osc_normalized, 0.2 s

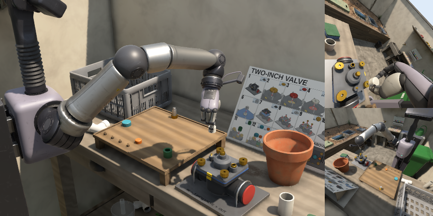R 473 -330 224, 0 1 -100, -74 -67 0, 8, tips 13 25 104, 13 55 105, 5 38 53, -9 36 47. Base. Camera -179 -1133 768, 47 78 -42, 85 -53 -4

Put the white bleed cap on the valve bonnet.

[0.001, -0.003, -0.144, 0.000, 0.000, 0.000, 1.00, 0.000, 0.000, 0.000, 0.000, 0.000, 0.000, 0.000, 0.000, 0.000, 0.000, 0.000, 0.000, 0.000, 0.000, 0.000]
